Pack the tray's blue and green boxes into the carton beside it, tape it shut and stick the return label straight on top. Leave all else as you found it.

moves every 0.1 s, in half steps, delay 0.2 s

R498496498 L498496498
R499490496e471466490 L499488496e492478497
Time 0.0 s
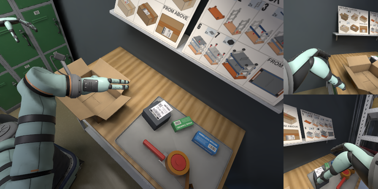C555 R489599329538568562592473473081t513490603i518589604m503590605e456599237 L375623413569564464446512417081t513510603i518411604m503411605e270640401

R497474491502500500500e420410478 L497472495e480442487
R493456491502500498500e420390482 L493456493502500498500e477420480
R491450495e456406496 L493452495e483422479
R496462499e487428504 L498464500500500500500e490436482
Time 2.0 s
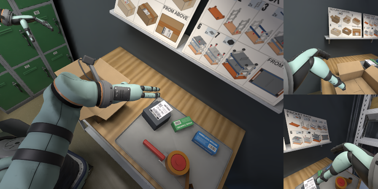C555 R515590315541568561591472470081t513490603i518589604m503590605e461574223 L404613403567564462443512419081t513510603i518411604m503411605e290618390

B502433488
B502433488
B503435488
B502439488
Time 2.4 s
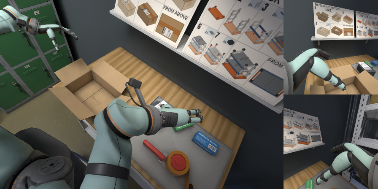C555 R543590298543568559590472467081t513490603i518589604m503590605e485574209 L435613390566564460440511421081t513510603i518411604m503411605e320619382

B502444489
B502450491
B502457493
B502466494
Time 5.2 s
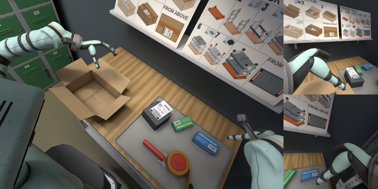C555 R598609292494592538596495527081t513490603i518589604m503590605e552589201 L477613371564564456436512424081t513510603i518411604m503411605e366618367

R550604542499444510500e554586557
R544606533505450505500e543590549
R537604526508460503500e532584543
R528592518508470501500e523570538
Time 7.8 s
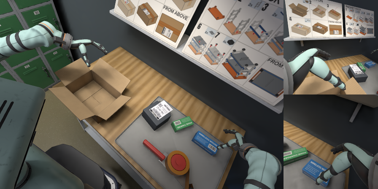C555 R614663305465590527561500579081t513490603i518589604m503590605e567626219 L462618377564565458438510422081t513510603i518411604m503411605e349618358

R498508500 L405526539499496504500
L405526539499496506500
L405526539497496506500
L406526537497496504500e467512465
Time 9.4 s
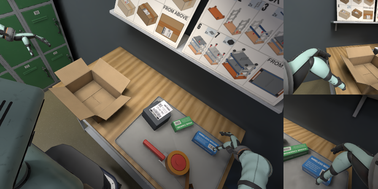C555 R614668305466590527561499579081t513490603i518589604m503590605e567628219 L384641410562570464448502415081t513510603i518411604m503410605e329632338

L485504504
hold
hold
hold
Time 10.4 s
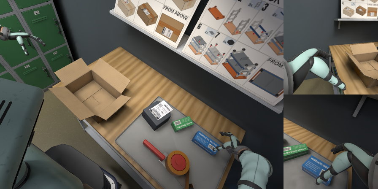C555 R614668305466590527561499579081t513490603i518589604m503590605e567628219 L376643413561571464449500414081t513510603i518411604m503410605e330633340

R498506500t500503501i500498501m500499500
R496518501t500515504i500491503m500495501
R493534505500502500500t500504501i500497501m500498500
R493546509t500517503i500489503m500492501
R493552509t500494498i500503499m500500499
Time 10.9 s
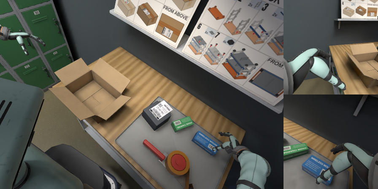C555 R614671305466590527561499579077t513497605i518584606m503587606e567630219 L376643413561571464449500414081t513510603i518411604m503410605e330633340

R493554509
R490554511t500490498
R490550511500502500500
R493538507
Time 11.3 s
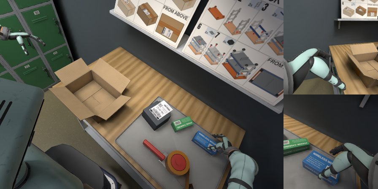C555 R612683308465590527562500579077t513495605i518583606m503586605e566637222 L376643413561571464449500414081t513510603i518411604m503410605e330633340

R496524501
R496510499
hold
hold
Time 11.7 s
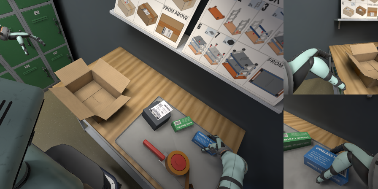C555 R611691310466590528562500578081t513492604i518584606m503587605e566641223 L376643413561571464449500414081t513510603i518411604m503410605e330633340

hold
Rt500506500i500498499m500494500
hold
Rt500506500i500499499m500494500
Rt500505500i500506498m500494500
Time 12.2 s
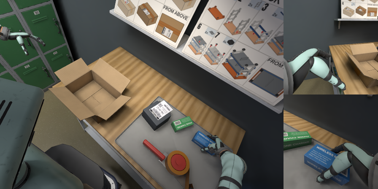C555 R611691310466590528562500578075t513495605i518582606m503584605e566641223 L376643413561571464449500414081t513510603i518411604m503410605e330633340

Rt500506500m500494500
Rt500506500m500495500
Rt500505500m500495500
Rt500505500m500495500
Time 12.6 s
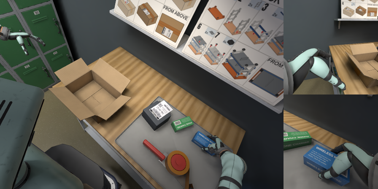C555 R611691310466590528562500578065t513502604i517583606m504576605e566641223 L376643413561571464449500414081t513510603i518411604m503410605e330633340

Rt500505500m500495500
Rt500506500i500501500m500498500
Rt501520498i500491502m500494499
Rt502533493i500481502m500489498
Rt502535492i499478502m500486498
Rt502535490i499480500m500482497
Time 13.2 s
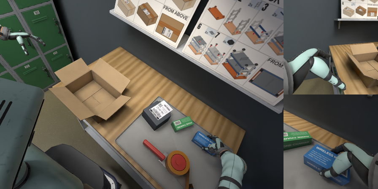C555 R611691310466590528562500578056t513509604i517580607m503575605e566641223 L376643413561571464449500414081t513510603i518411604m503410605e330633340

Rt502536490m500481497
hold
Rt502536489m501482497
R500492498
R500482498500500500500
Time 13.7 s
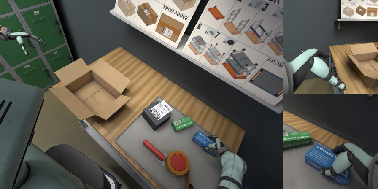C555 R611691310466590527562500578051t513510605i517574607m503573605e566641223 L376643413561571464449500414081t513510603i518411604m503410605e330633340

R500462500
R498444500
R494428499
R490416502e507448493
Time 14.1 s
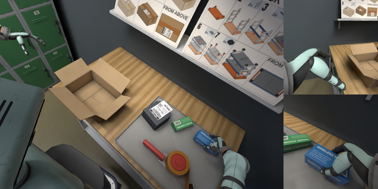C555 R611686310466590527562500578051t513510605i517575607m503574605e566639223 L376643413561571464449500414081t513510603i518411604m503410605e330633340

R481408505e507448495
R472404510e503450494
R464404513500502500500
R453406517
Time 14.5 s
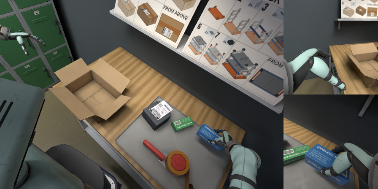C555 R608668311466590527562500578051t513511605i517575607m503574605e567629220 L376643413561571464449500414081t513510603i518411604m503410605e330633340

R438418523500502502500
R425436529
R414456534
R408476537500502500500
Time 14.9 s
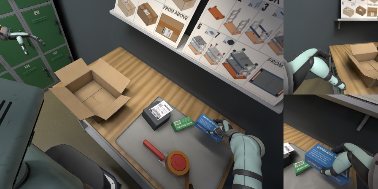C555 R594649317466590528564500577051t513511605i517575607m503574605e567616218 L376643413561571464449500414081t513510603i518411604m503410605e330633340

R405486539
R405490539
R403492538502502502500t501535490i501485500
R403492538
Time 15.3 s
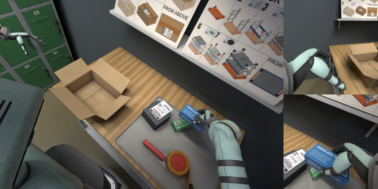C555 R574646326467590528565500576051t513511605i517575607m503574605e567615222 L376643413561571464449500414081t513510603i518411604m503410605e330633340

R403490538
R403492538
R403492538500502500500
R404492536
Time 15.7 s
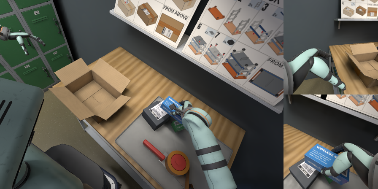C555 R552645335467590528566500575051t513510605i518574607m504574605e569618233 L376643413561571464449500414081t513510603i518411604m503410605e330633340

R404490536
R405490539502500502500
R405492539502502502500
R404494536
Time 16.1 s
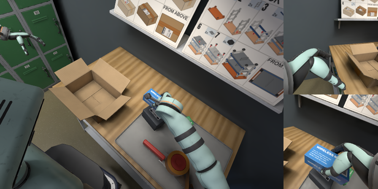C555 R531643344467590529567500574051t512511605i518574607m504574605e568620250 L376643413561571464449500414081t513510603i518411604m503410605e330633340

R404496536
R406500537500502500500
R406502537
R404506536
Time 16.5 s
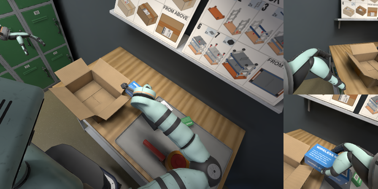C555 R510644353468590529568501573051t512511605i518574607m504574605e561619271 L376643413561571464449500414081t513510603i518411604m503410605e330633339

R406508537502500500500
R406508535502502500500
R406508535
R406508537
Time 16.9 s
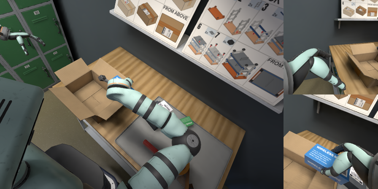C555 R491646361468590530569500573051t512511605i518574607m504574605e551618285 L376643413561571464449500414081t513510603i518411604m503410605e330633339

R408508537
R408508537502502500500
R412508533
R423508527
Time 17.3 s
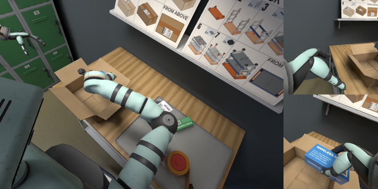C555 R470648369469590530569500572051t512511605i518574607m504574605e535617300 L376643413561571464449500414081t513510603i518411604m503410605e330633339

R442504520502500502500
R466500513
R483498506
hold
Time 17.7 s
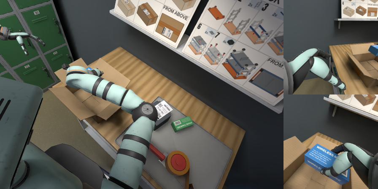C555 R454651376469590530570500572051t512511605i518574607m504574605e517617309 L376643413561571464449500414081t513510603i518411604m503410605e330633339

hold
hold
Rt503535489i499485499
R500496498500502500500
R500498498
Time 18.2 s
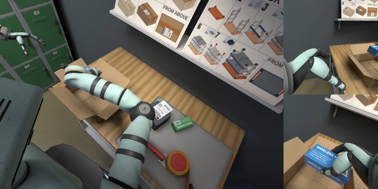C555 R453651376468590531570500572051t512511605i518574607m504574605e516618309 L376643413561571464449500414081t513510603i518411604m503410605e330633339

R501506496
R501518496
R501540496
R503560496
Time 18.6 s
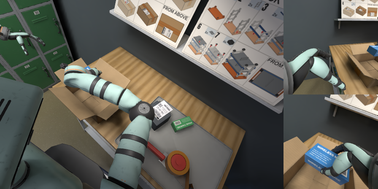C555 R453652376469590531570500571051t513511604i517575607m503574605e516619309 L376643413561571464449500414081t513510603i518411604m503410605e330633339

R503576496
R501586496
R501586494
R501582494
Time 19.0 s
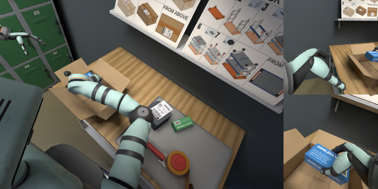C555 R453667376469590531570500571051t513511604i517575607m503574605e515629309 L376643413561571464449500414081t513510603i518411604m503410605e330633339

R501570496
R501558496
R501540496
R503522496
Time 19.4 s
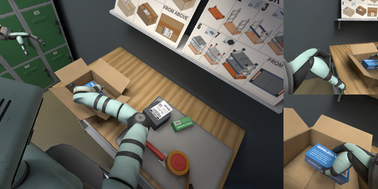C555 R453683376469590531570500571051t513511604i517575607m503574605e514637307 L376643413561571464449500414081t513510603i518411604m503410605e330633339

R503508496
hold
hold
hold
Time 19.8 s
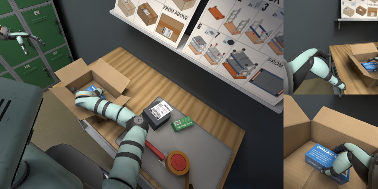C555 R453690376469590531570500571051t513511604i517575607m503574605e514641307 L376643413561571464449500414081t513510603i518411604m503410605e330633339

hold
hold
R503496496
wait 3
Rt500518497i500492501m500490499
Rt499500500i500499500m500499500
Rt500499500i500501500m500501500
Rt500499500i500502500m500502500
Rt501500500i500502500m500502500
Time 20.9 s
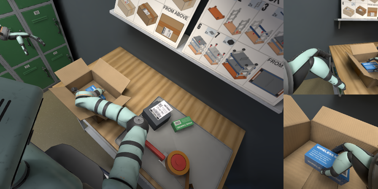C555 R453690376469590531570500571054t513508605i517575607m503575605e514641307 L376643413561571464449500414081t513510603i518411604m503410605e330633339

Rt501499500i500503500m500503500
Rt500490499i500507499m500508500
Rt500486499i500509498
Rt500490500i500507498m500504500
Rt500497500i500504499m500499500
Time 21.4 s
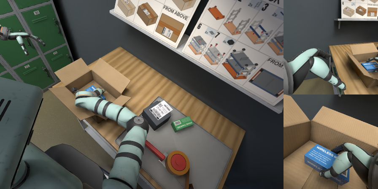C555 R454690376469590531570500571066t513503604i517582606m503581605e514641306 L376643413561571464449500414081t513510603i518411604m503410605e330633339

hold
Ri500502499m500498500
Ri500499500
Ri500497501
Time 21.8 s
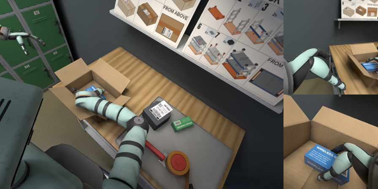C555 R454690376469590531570500571075t513497604i517587605m503582605e514641306 L376643413561571464449500414081t513510603i518411604m503410605e330633339

Ri500497500
R500496498i500496500e495520495
R498496498i500496500e488564482
Re476594468
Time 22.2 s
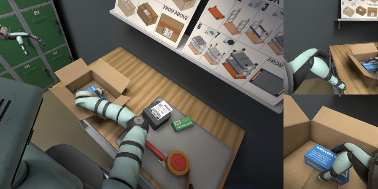C555 R453690376469590531570500571073t513497604i517583605m503582605e514643306 L376643413561571464449500414081t513510603i518411604m503410605e330633339

Re463600460
Re452592456
Re442584457
Re432572456
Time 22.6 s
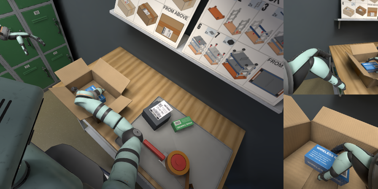C555 R453690376468590530570501571072t513497604i517581605m503581605e510658300 L376643413561571464449500414081t513510603i518411604m503410605e330633339

R500498498e426560457
Ri500501500m500501500e423546458
R501490496t500497500i500504500m500503500e445524476
R501478496e480502497
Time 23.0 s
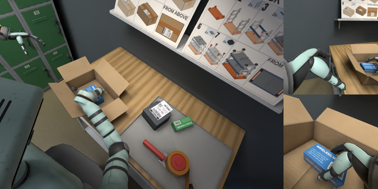C555 R453690376468590530570501571072t513497604i517581605m503581605e496674291 L376643413561571464449500414081t513510603i518411604m503410605e330633339

R501458496e504484517
R503438496e512470528
R505418495e519460537
R509402491e522452542
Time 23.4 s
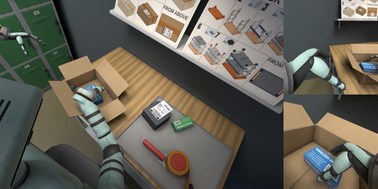C555 R454682376469590531570500571078t513494604i517585605m503584605e491675290 L376643413561571464449500414081t513510603i518411604m503410605e330633340

R516396488500502500500e522448544
R520396487e524442542
R540408488498508498500e533444537
R564422491498516498500e542448529
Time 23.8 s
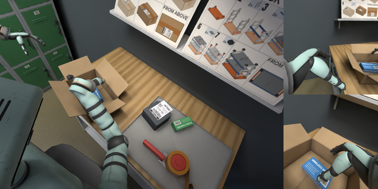C555 R457661374469590531571500570078t513494604i517585605m503584605e496664299 L376643413561571464449500414081t513510603i518411604m503410605e330633339

R583446496498522500500e558456519
R597470500500526498500e574460507
R603486503500528498500e567474498
R603492501498528498500e548488493
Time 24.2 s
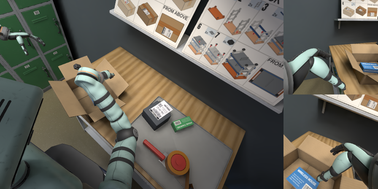C555 R474649374475590535581500559078t513494604i517585605m503584605e509655303 L376643413561571464449500414081t513510603i518411604m503410605e330633339

R603496499498530498500
R602498497498532498500
R600500491498534498500
R599504484498534498500e522508485
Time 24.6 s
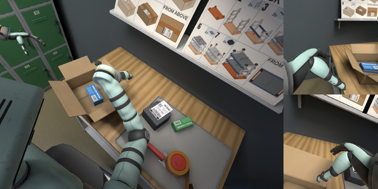C555 R497649375484591539592499539078t513494604i517585605m503584605e517654300 L376643413561571464449500414081t513510603i518411604m503410605e330633339

R594508478498536498500
R587508472501538496500
R579510469501536496500e465538491
R572514464499536496500e453540493
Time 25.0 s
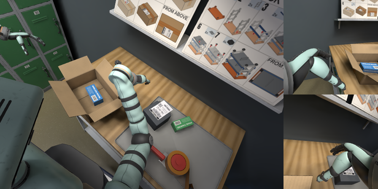C555 R516650372494591540599499517078t513494604i517585605m503584605e520657298 L376643413561571464449500414081t513510603i518411604m503410605e330633339

R567518459497538495500e465532493
R563518457499538496500e475524492
R561518456498538498500e481520491
R561518456498536498500e487514490
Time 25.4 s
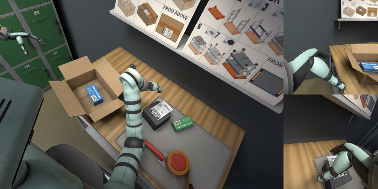C555 R532654364507592539599497489078t513494604i517585605m503584605e513665295 L376643413561571464449500414081t513510603i518411604m503410605e330633339

R561520456499536496500e495512491
R559518456499538496500
R559520456499538496500
R561520456498536498500
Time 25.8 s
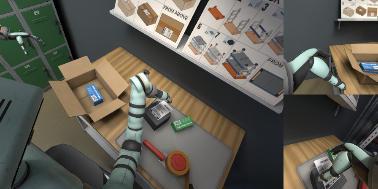C555 R546658355519592535593496463078t513494604i517585605m503584605e510669293 L376643413561571464449500414081t513510603i518411604m503410605e330633339

R561518456498536498500
R561518456498536498500e502500500
R561518456499536496500e500496502
R561518456499536496500e506494503
